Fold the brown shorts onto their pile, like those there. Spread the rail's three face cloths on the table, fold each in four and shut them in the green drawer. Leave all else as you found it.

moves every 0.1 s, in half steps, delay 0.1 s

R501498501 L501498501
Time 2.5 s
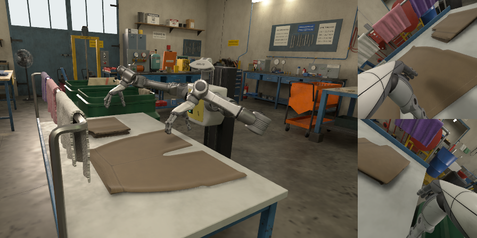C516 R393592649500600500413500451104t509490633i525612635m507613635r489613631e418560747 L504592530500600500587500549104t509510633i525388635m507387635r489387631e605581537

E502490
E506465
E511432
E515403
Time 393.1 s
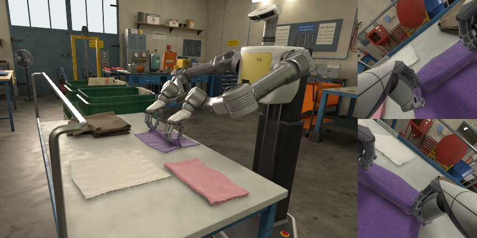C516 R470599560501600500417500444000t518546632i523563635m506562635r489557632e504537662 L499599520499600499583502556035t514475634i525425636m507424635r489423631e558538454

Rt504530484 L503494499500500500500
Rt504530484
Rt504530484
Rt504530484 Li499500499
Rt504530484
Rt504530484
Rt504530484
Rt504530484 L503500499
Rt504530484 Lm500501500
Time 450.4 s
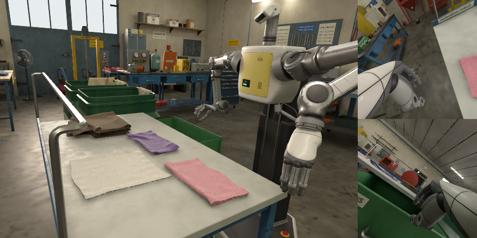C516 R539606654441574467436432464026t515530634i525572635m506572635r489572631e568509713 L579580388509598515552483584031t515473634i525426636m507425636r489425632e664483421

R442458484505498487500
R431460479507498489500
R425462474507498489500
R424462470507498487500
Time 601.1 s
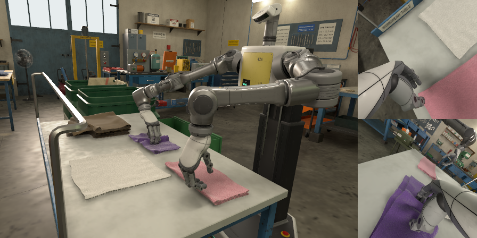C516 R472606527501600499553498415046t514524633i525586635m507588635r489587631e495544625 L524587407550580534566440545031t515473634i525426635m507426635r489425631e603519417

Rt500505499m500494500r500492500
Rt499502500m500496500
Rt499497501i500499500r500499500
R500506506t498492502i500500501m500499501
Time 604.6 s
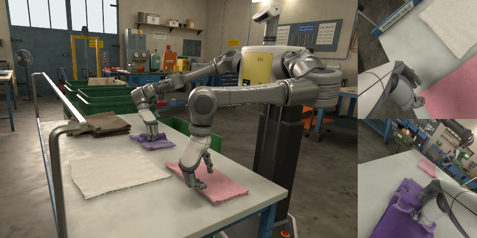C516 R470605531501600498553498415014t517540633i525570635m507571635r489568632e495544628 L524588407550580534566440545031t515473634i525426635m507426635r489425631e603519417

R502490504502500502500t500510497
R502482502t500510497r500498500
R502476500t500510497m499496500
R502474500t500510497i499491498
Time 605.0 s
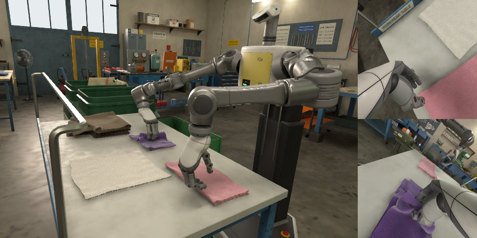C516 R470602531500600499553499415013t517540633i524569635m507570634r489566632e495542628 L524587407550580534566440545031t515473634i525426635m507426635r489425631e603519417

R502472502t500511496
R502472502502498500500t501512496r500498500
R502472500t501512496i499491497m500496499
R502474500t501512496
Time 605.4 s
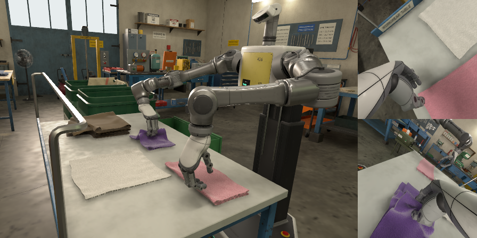C516 R470597531500600500553500415012t517540633i524568636m506569635r489565632e494539628 L524587407550580534566440545031t515473634i525426635m507426635r489425631e603519417

R502476500t501512496
R502480502t501512496r500498499
R502482502t501512496
R502486502t501513496
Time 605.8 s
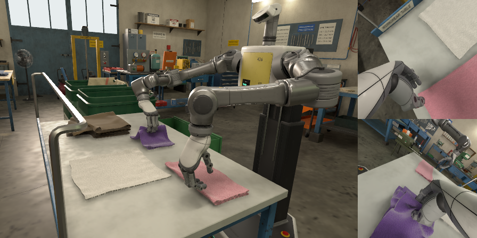C516 R470593531500600500553500415012t517540633i524568635m506568635r489564631e493538629 L524588407550580534566440545031t515473634i525426635m507426635r489425631e603519417

Rt501513496
Rt501513496
R500498502500500502500t501513496
Rt501513496
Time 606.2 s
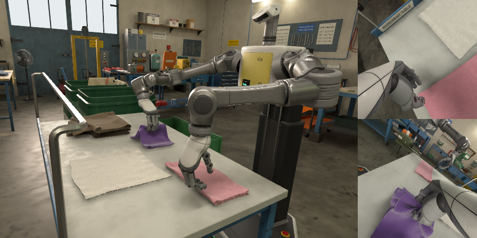C516 R470592531500600500553500415012t517540633i524568635m506568635r489564631e493537629 L524588407550580534566440545031t515473634i525426635m507426635r489425631e603519417

R502498502t501513496i499490498
Rt501513495i499490497
Rt501513495m500496498
Rt501513496r500498500
Rt501513496
Rt501513496m500496499
R502492502t501514495
R502486502t501514495
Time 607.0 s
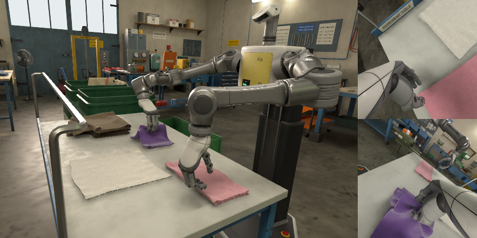C516 R470592531500600500553500415011t517540634i524567636m506568635r489563632e493537629 L524588407550580534566440545031t515473634i525426635m507426635r489425631e603519417

R502478502502500500500t501514495
R502476502t501513495
R504472504t501513495
R504470506500498500500t501513495
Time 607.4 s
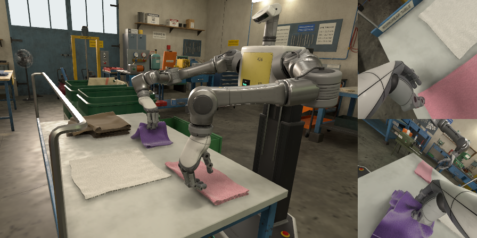C516 R470588531500600501553501415011t517540634i524567635m506568635r489563632e492535629 L524588407550580534566440545031t515473634i525426635m507426635r489425631e603519417

R504466506t501514495
R506466506t501514495
R508468508502500500500t501514495
R508468510t501514495
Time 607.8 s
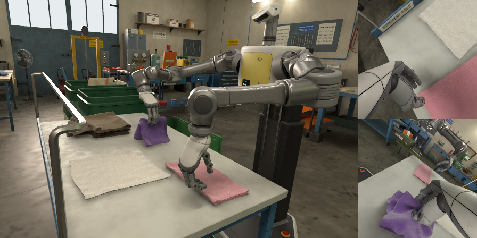C516 R471582532499600501554501416011t517540633i524567635m506568635r489563632e492532631 L524588407550580534566440545031t515473634i525426635m507426635r489425631e603519417

R508468512502498502500t501514495e494478502
R509470514t501514495e496478508
R509472516t501514495
R511476516502500500500t501514495
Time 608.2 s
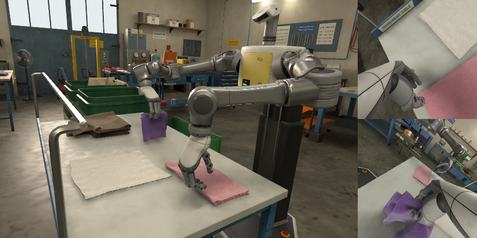C516 R472575534498600502555503416011t517540633i524567635m506568635r489563632e491527634 L524588407550580534566440545031t515473634i525426635m507426635r489425631e603519417

R511478516t501514495
R511480518t501514495
R513482519t501514495
R513486519502500500500t501514495
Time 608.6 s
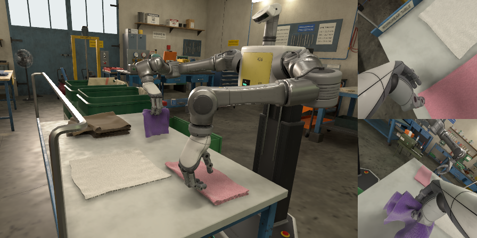C516 R475571538498600503555504416011t517540633i524567635m506568635r489563632e491525637 L524588407550580534566440545031t515473634i525426635m507426635r489425631e603519417

R511488518502498500500t501514495
R509490516t501514495
R509492514t501514495
R509494514502500500500t501514495
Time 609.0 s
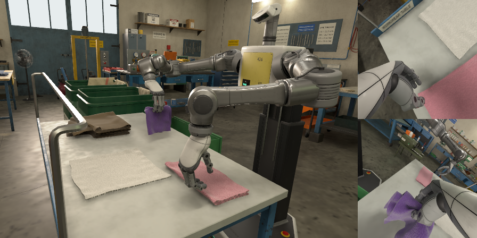C516 R476569541497600504555505417011t517540633i524567635m506568635r489563632e492524639 L524588407550580534566440545031t515473634i525426635m507426635r489425631e603519417

Rt501514495
R504496504t501514495
Rt501514495
R502498502t501514495
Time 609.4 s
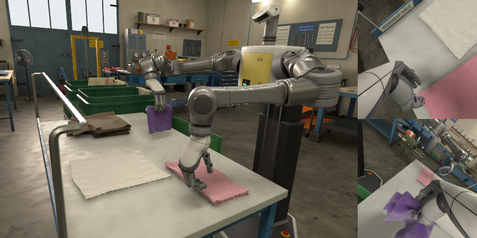C516 R477569542497600505555506417011t517540633i524567635m506568635r489563632e492523641 L524587407550580534566440545031t515473634i525426635m507426635r489425631e603519417

Rt501514495
Rt501514495
Rt501514495
Rt501514495
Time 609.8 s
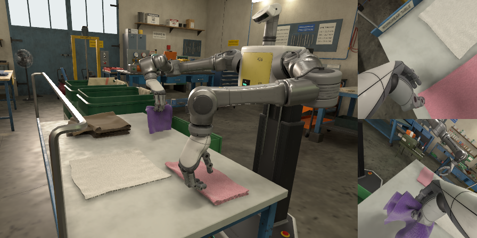C516 R477569542497600505555506417011t517540633i524567635m506568635r489563632e492523641 L524588407550580534566440545031t515473634i525426635m507426635r489425631e603519417

Rt501514495
Rt501514495
Rt501514495
Rt501514495
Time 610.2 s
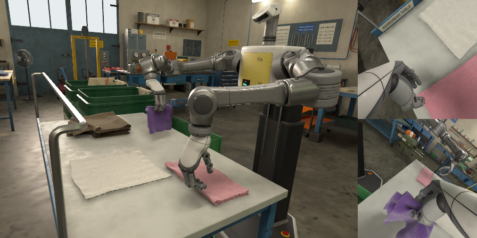C516 R477569542497600505555506417011t517540633i524567635m506568635r489563632e492523641 L524588407550580534566440545031t515473634i525426635m507426635r489425631e603519417

Rt501514495
Rt501514495
Rt501514495
Rt501514495
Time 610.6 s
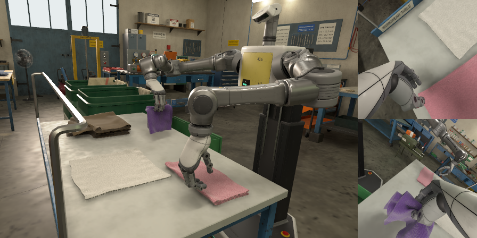C516 R477569542497600505555506417011t517540633i524567635m506568635r489563632e492523641 L524588407550580534566440545031t515473634i525426635m507426635r489425631e603519417

Rt501514495
R504498510t501514495
R503498522500500502500t501514495
R505498532t501514495
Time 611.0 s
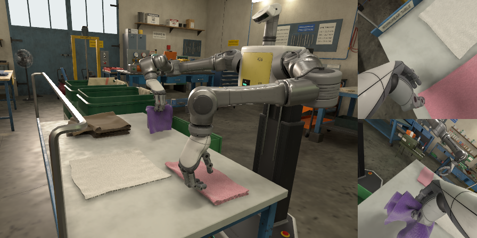C516 R478569543497600505555506417011t517540633i524567635m506568635r489563632e492523641 L524588407550580534566440545031t515473634i525426635m507426635r489425631e603519417

R504498538502500502500t501514495
R506498540t501514495
R504498540502500500500t501514495
R506498542502500500500t501514495
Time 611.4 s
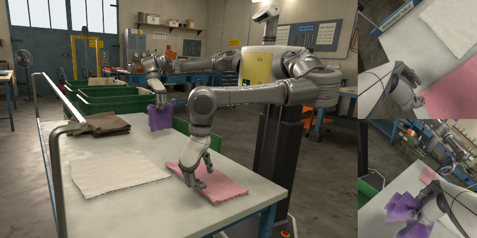C516 R478569552496600506555507417011t517540633i524567635m506568635r489563632e495522650 L524587407550580534566440545031t515473634i525426635m507426635r489425631e603519417

R506500546504500502500t501514495
R508500548t501514495
R508498548t501514495
R508498552502500502500t501514495
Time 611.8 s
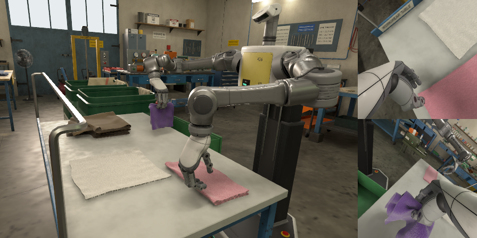C516 R479569560495600507555509417011t517540633i524567635m506567635r489563632e497521656 L524588407550580534566440545031t515473634i525426635m507426635r489425631e603519417

R508498554504500502500t501514495
R510500556t501514495
R512500557504498500500t501514496
R512498559504500502500t501514496e522478539
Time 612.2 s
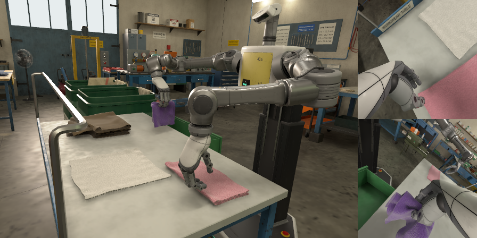C516 R481569573493599509555511417011t517540634i524567635m506567635r489563632e503517667 L524587407550580534566440545031t515473634i525426635m507426635r489425631e603519417

R512498561504500502500t501514495e524476539
R514498563504500502500t501514495i499490497e528472543
R516500563504500502500t501514495e530476541
R515500565504500502500t501514495
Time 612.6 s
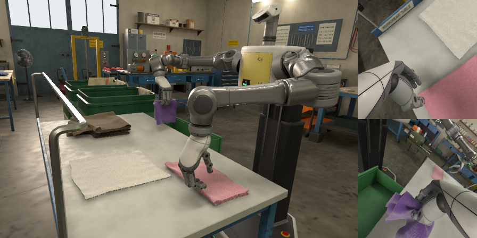C516 R483569584491599511555514418011t517540634i524567635m506567635r489563632e508513675 L524588407550580534566440545031t515473634i525426635m507426635r489425631e603519417

R515500567504500500500t501514495
R517502571504500500500t501514495
R517504573506500502500t501514495
R519506573t501514495
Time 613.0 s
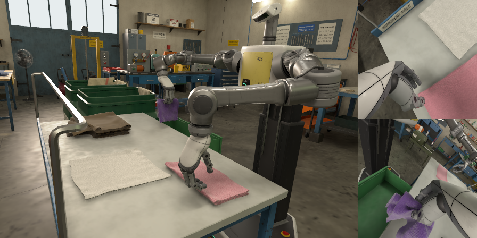C516 R487570601490598514555517418011t517540634i524567635m506567635r489563632e519504687 L524587407550580534566440545031t515473634i525426635m507426635r489425631e603519417

R521508573504500502500t501514495
R521512573504500502500t501514495m500496499
R521514571506500502500t501514495
R519516565506500502500t501514495
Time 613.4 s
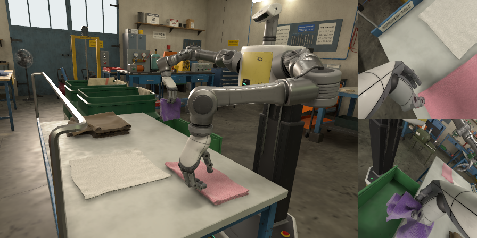C516 R490572616488598517554521419011t517539634i524566635m506567635r489563632e529495694 L524587407550580534566440545031t515473634i525426635m507426635r489425631e603519417

R520516559t501514495
R520518553504500502500t501514495
R518520547504500502500t501515495
R514530541504500502500t501515495
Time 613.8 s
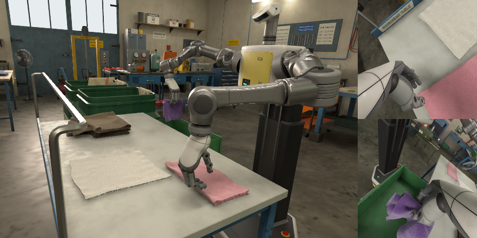C516 R494577627487597519554523419011t517539634i524566635m506567635r489563632e536487697 L524587407550580534566440545031t515473634i525426635m507426635r489425631e603519417

R515540537504500502500t501515495
R515550533506500502500t501515495r500498500
R513556529t501515495
R511560522504498504500t501515495
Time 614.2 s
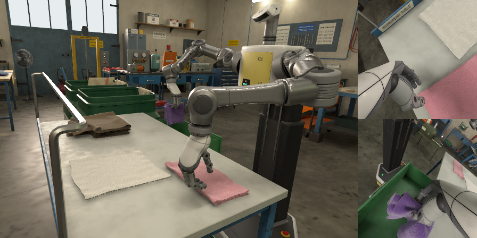C516 R496587634486597522553526420011t517539634i524566635m506566635r489562632e537488698 L524587407550580534566440545031t515473634i525426635m507426635r489425631e603519417

R509562518504498504500t501515495
R508558510504500504500t501515495
R506552504t501515495
R506550500504500502500t501515495
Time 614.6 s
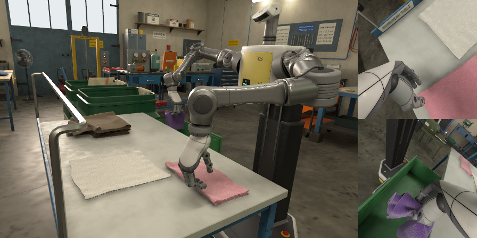C516 R497598637484596524553529420011t517539634i524566635m506566635r489562632e536494699 L524587407550580534566440545031t515473634i525426635m507426635r489425631e603519417

R504548500t501515495
R504546500502500502500t501515495
R504544498502500504500t501515495e490536496
R504542496t501516495e488536494
